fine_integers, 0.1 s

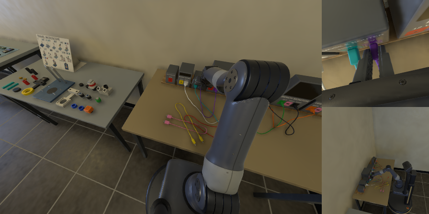R 671 81 62, 50 1 -87, 1 -100 0, 13. Base. Camera 11 177 593, 58 19 -79, 31 -95 0
67070,8097,6153,-30311,-172,-8153,1291,0,0,0

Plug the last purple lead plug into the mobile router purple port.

67869,8123,6144,-30263,-192,-8478,0,-20,-1,1
